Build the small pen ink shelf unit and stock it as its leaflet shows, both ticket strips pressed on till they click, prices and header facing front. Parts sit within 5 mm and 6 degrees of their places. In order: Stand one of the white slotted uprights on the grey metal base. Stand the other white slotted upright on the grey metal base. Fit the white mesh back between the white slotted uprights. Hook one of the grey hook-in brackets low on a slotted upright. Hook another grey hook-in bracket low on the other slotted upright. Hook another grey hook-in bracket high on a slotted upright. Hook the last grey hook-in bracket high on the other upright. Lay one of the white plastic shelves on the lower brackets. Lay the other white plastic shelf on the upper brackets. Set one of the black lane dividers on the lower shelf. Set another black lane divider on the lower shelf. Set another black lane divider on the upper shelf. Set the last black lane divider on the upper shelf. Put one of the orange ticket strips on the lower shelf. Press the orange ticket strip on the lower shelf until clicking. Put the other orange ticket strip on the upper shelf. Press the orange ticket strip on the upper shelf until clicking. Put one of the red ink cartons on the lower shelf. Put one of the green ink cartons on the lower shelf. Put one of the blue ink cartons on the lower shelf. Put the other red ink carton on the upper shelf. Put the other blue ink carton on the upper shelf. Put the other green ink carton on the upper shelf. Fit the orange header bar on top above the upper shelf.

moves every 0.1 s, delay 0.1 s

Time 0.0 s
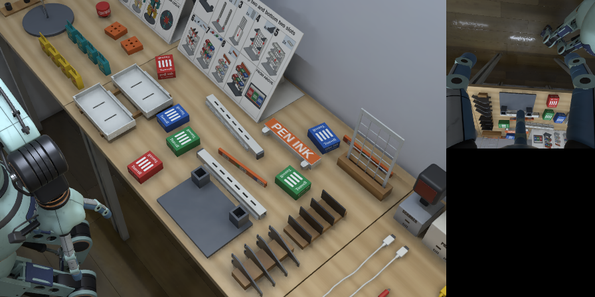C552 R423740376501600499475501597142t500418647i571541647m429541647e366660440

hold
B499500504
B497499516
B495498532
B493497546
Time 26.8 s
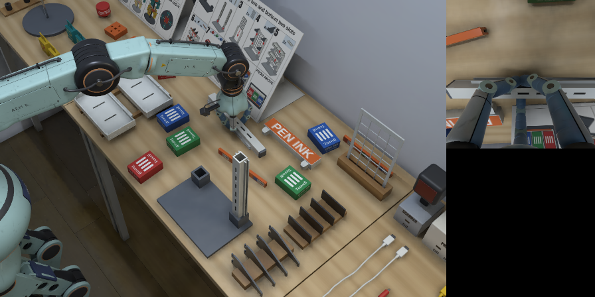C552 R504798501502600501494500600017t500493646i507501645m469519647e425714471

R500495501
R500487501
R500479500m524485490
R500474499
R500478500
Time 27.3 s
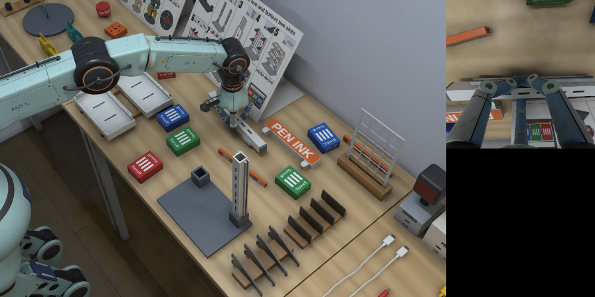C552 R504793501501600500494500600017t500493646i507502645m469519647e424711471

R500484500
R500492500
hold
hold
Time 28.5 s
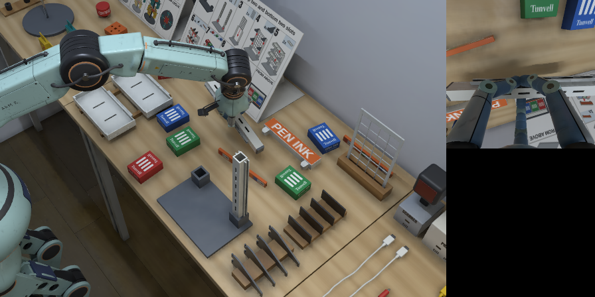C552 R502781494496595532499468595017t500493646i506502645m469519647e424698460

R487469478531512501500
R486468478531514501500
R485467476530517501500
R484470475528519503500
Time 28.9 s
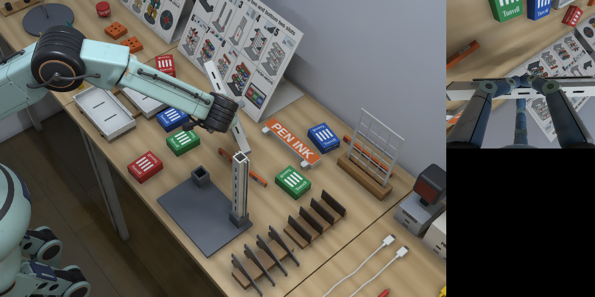C552 R497767485505571571515430569017t500493646i506502645m469519647e419682444

R484474471526521504500
R484478467525522505500
R481483465525523506500
R477488466524522507500
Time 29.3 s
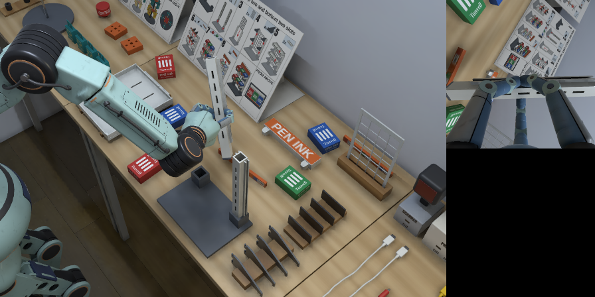C552 R491755472528540587537412529017t500493646i506501645m469519647e411672433

R473490469524522505500
R471492473524522502500
R470495476520523498500
R473498478516523496500
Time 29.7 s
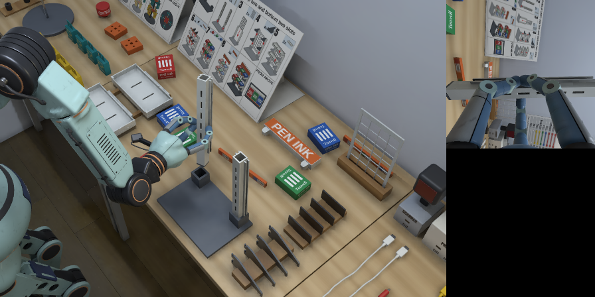C552 R481751460553514584545412487017t500493646i506501645m469519647e407668425

R479503483511520496500
R485509488506517496500
R493512496503511497500
R500512502501505499500
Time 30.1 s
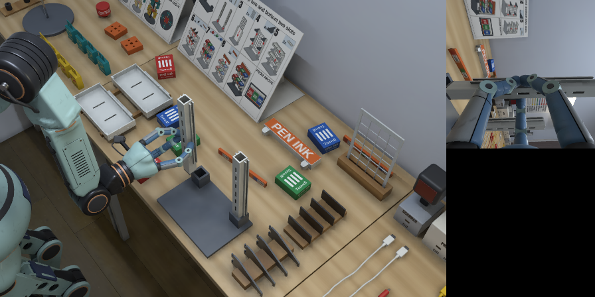C552 R471752451578497562530414458017t500493646i506501645m469519647e408669423

R502507503
hold
hold
R500499500
hold
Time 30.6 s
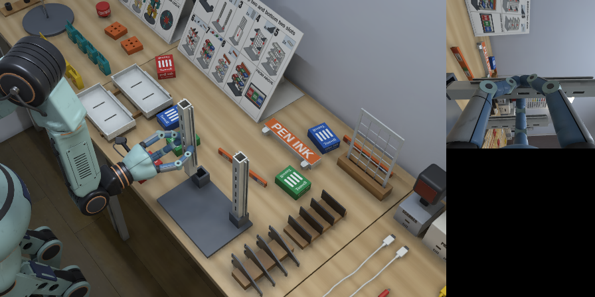C552 R472755451580496560528414457017t500493646i506501645m469519647e410672424

hold
R506503504
R512506507499500499500
R513507508
R511506507499500500500
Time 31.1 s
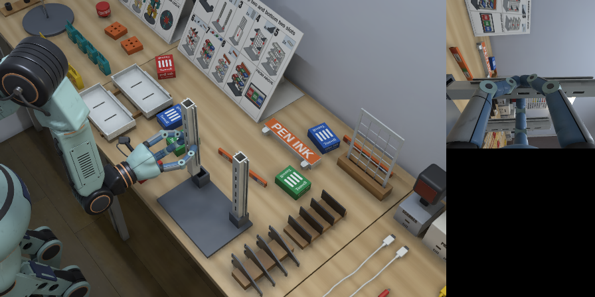C552 R475756453579496561528414458017t500493646i506501645m469519647e412674426

R506503504499500500500
hold
hold
R500501500500501500500
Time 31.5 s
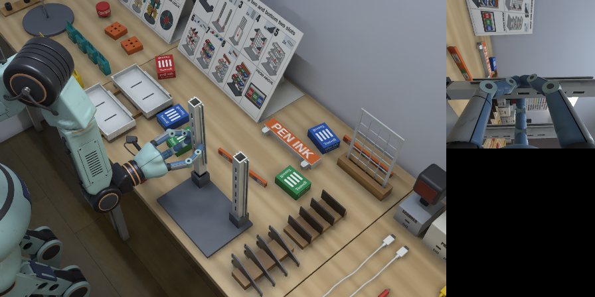C552 R478758455579497561528413459017t500493646i506501645m469519647e413675427

R500502500
R499502500
R499503500
R500503500
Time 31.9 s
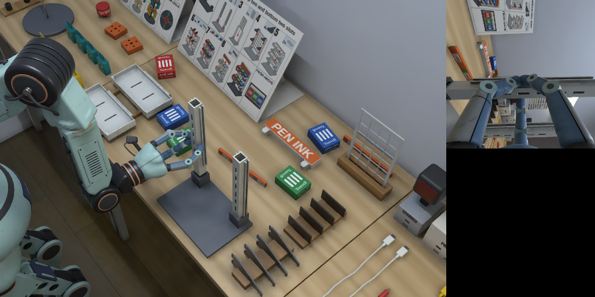C552 R478759455580497560528413458017t500493646i506501645m469519647e414676427

R500503500
R500502500
hold
hold
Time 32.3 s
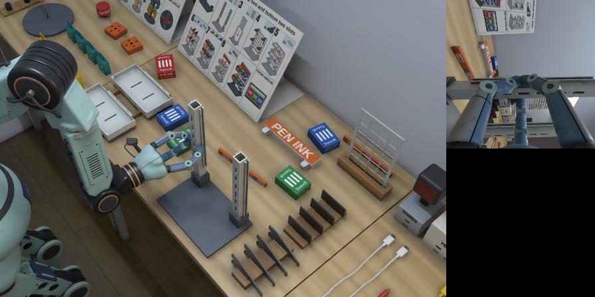C552 R478760455580497560528413458017t500493646i506501645m469519647e415677427

R500505500
R500511500
R500515500
R500515500
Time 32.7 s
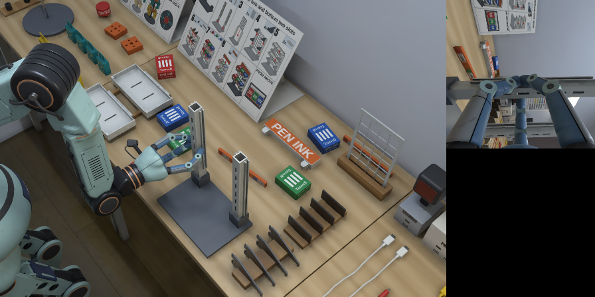C552 R478763455580497560528413458017t500493646i506501645m469519647e416679427

R500514500
R500512500
R499507500
hold
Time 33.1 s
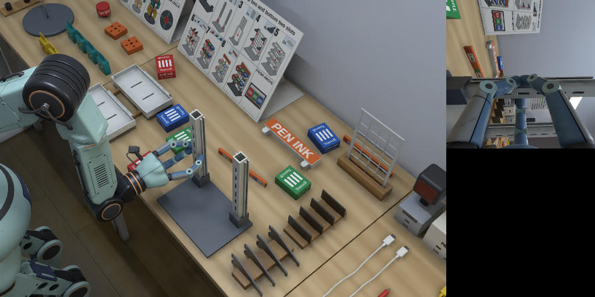C552 R478769455580497560528413458017t500493646i506501645m469518647e420685426

R500501500
hold
Rt500515491i481491486
Rt500505495i491497492m519488493
Rt500486500i510508499m508494497
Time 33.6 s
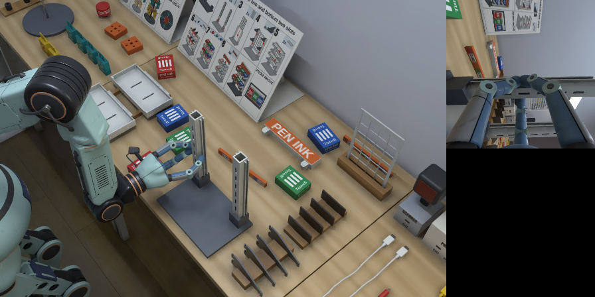C552 R478769455580496560527413458017t500493646i506502645m469519647e420686426

Rt500477501i523515501m501499499
Rt500474502i525517503m499499500
Rt500481501
Ri509505501m498500501
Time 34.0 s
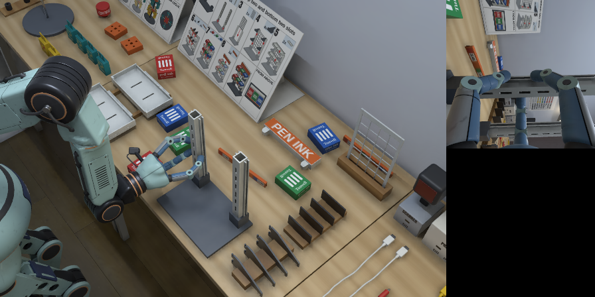C552 R478769455580497560528413458048t500470646i527515646m469518646e420686426

Rt500497500i502502500
R499500499
R494500496
R489501492m501499499
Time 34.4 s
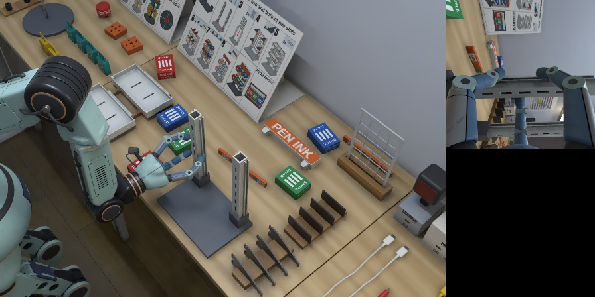C552 R477769455580497560528413458057t500464646i531518647m468519647e420686426

R484501487
R480500485
R483500488
R489500492
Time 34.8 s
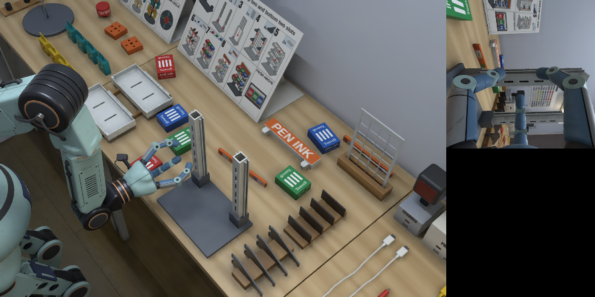C552 R470770449580497560528413458056t500464646i531518647m469518646e419685420

R494500496500500500500
hold
hold
hold
R501493500500500501500
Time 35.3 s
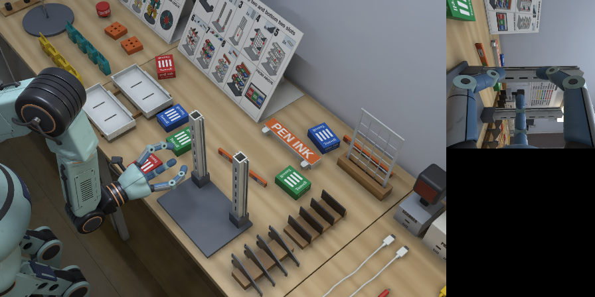C552 R468770447580497560528413458056t500464646i531518647m469518646e418685418

R502484500
R501473500501499501500
R501463500502499502500
R501453500501499502500
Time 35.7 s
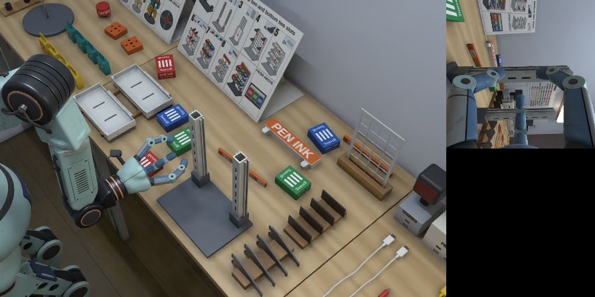C552 R468761447580498560529414458056t500464646i531518647m469517646e414678419

R501446500501499501500
R500443500501499501500
R500443500500499500500
R500442500
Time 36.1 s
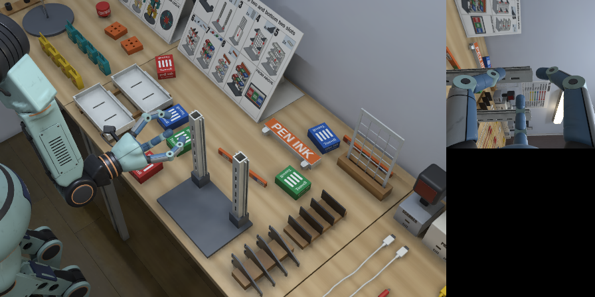C552 R468737447579499561532416457056t500464646i531518647m469517646e397659425

R500445500499500499500
R500448500499501498500
R500455500499501498500
R500462500
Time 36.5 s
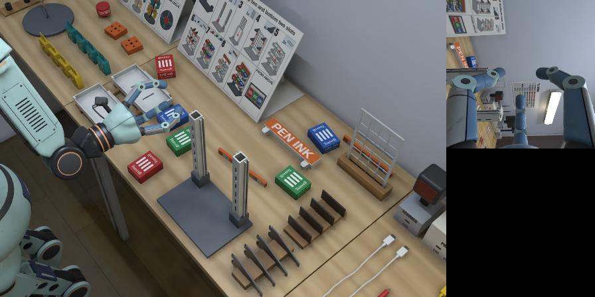C552 R468716447579498561531414458056t500464646i531518647m469517646e376645433

R499469500500501499500
R499478500500501498500
R500485500
R500493500
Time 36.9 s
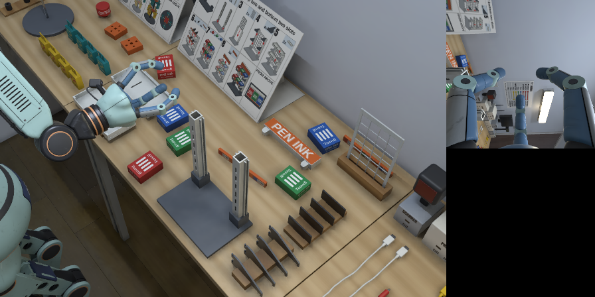C552 R468701447580497560528414458056t500464646i531518647m469517646e364641437

hold
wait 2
B501498500
B504494500
B506490500
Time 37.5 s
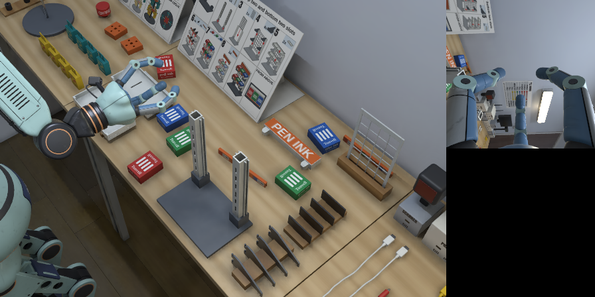C552 R468700447580497560528413458056t500464646i531518647m469517646e363640438

B508486500
B511482500
B513478500
B515475500
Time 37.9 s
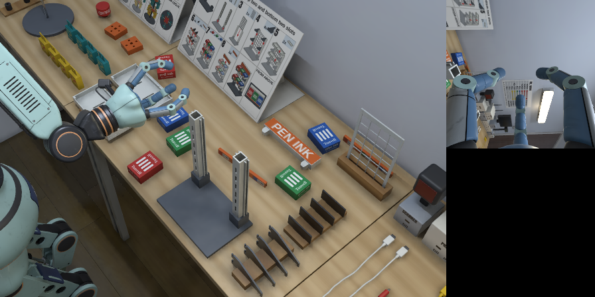C552 R474700445580497560528413458056t500464646i531518647m469517646e370640435

B517471500
B518469500
B519467500
B520466499
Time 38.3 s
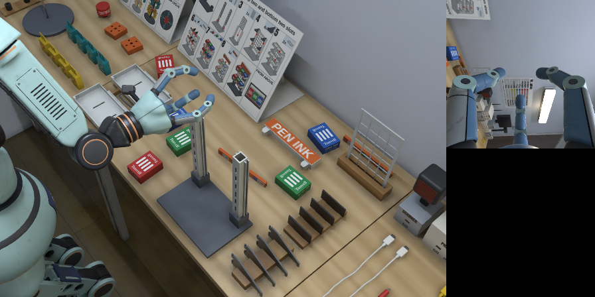C552 R488700440580497560528413458056t500464646i531518647m469517646e383640430

B522464499
B522463500
B523462500
B523462500
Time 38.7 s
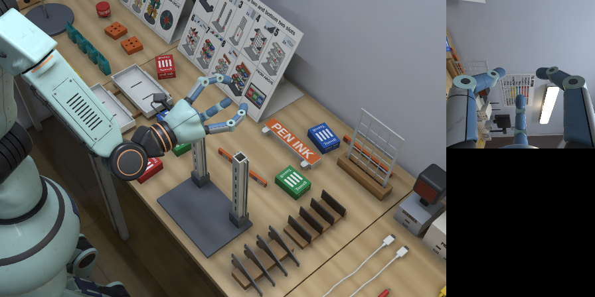C552 R505700434580497560528413458056t500464646i531518647m469517646e401640424

B522463500
B521465500
B520466500
B519468500
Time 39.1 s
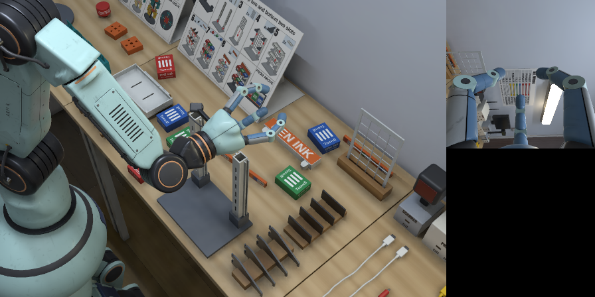C552 R523700427580497560528414458056t500464646i531518647m469517646e419640418

B518470500
B516473500
B514476500
B513478500
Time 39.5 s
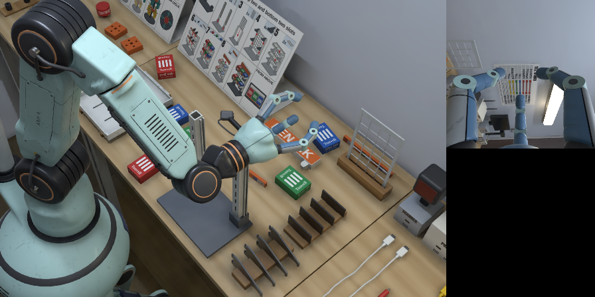C552 R538700422580497560528414458056t500464646i531518647m469517646e433640413

B510482500
B508486500
B506491500
B503495500
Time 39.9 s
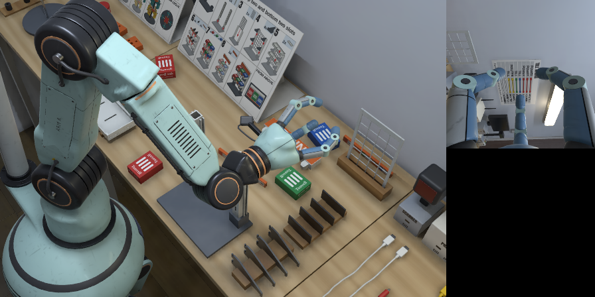C552 R547700419580497560528414458056t500464646i531518647m469517646e442640409

hold
hold
hold
hold
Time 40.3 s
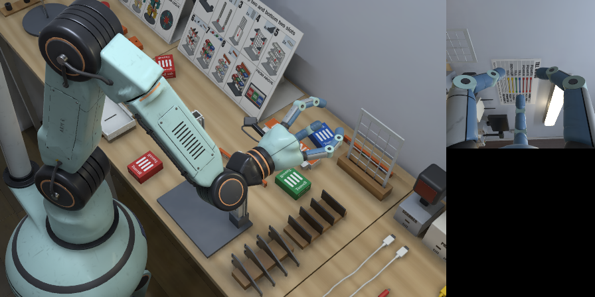C552 R548700418580497560528414458056t500464646i531518647m469517646e444640409

hold
hold
hold
R504502504497497502500t500503500i497498500m503499500
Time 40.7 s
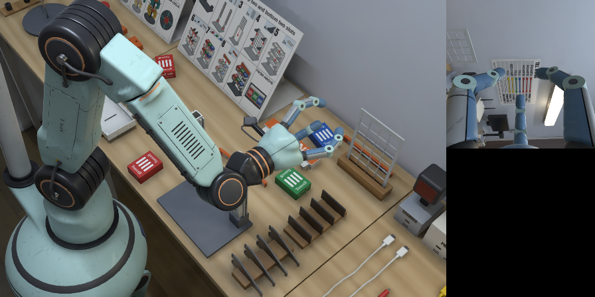C552 R548700418580497560528414458056t500464646i531518647m469517646e444640409

R509505509494493504500t500512500i490494500m510495500
R515508515490488506500i490494500
R519512518485484508500t500510500i491494500m509495500
R523514519479482509500t500504499i494496498m506497499
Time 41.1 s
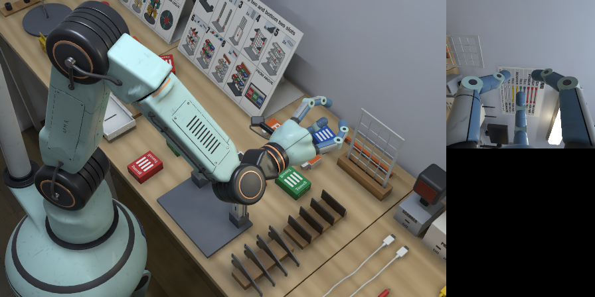C552 R553703424571510570539412474036t500475647i523514647m477514646e447641408

R525516519475480508500t500502500i497498500m503498500
R525516516474480506500t500506498i493496497m506496497
R525516515473481505500t500499500i501501500m499500500
R524515515472481503500t500506498i493496497m507496497
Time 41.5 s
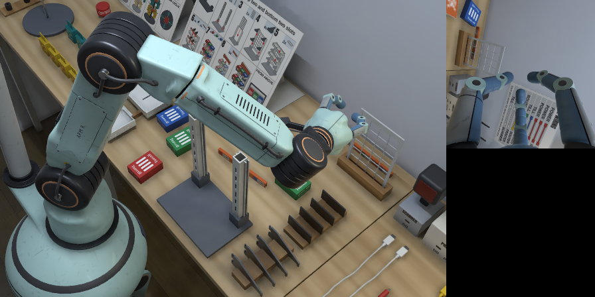C552 R562710431549540577549414514027t500478646i518510646m482511646e458645406

R524514516472480502500t500498501i503502502m498501502
R523513519472481501500
R522513522472482500500i504502502
R519512526471481500500
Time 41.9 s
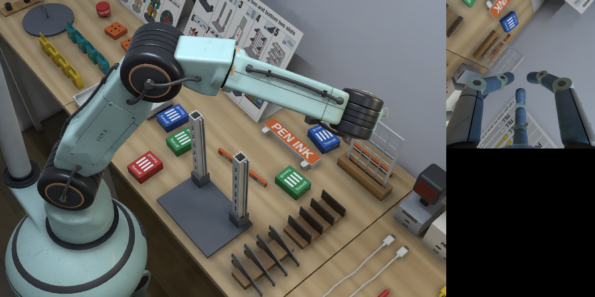C552 R571717438526572564540432561024t500479646i517510646m483510646e471653409

R516511528471482499500
R514513530470483498500
R511515529470484498500
R510516526469485497500
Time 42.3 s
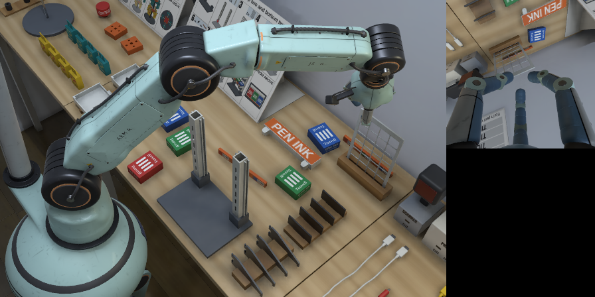C552 R579723449513594532517466593027t500478646i519511647m481511647e484664420

R510516522469487495500
R512515520468488493500
R513512517470490492500
R513512514474492491500
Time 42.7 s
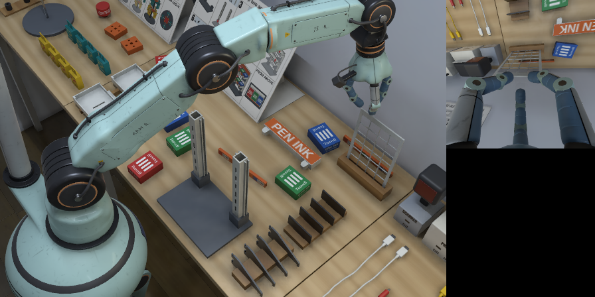C552 R583730459518598489497512599027t500478646i519511647m481511647e491677436

R513512509480494492500
R510513503488496495500
R506513498494498498500
R503507497
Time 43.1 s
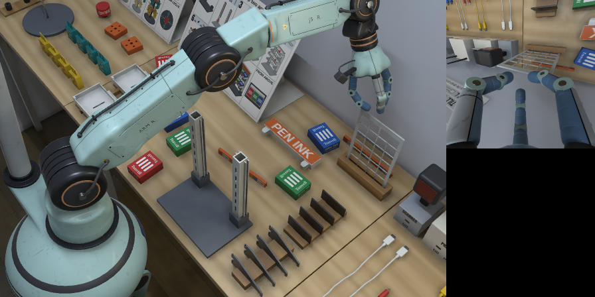C552 R589735462530588463491541591027t500478646i519511647m481511647e493686447

R501503499499500499500
hold
hold
R501506497
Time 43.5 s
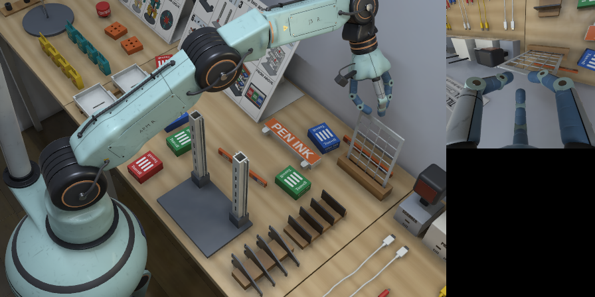C552 R590737462532586461491544589027t500478646i519511647m481511647e493686447

R502513493
R504518491
R506519491
R505517492
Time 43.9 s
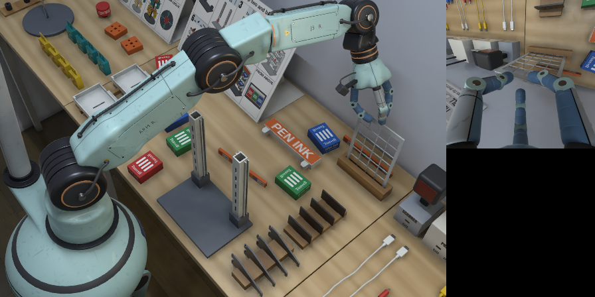C552 R591743459532586461491544589027t500478646i519511647m481511647e493686446

R504511495
R502505498
hold
R500500500
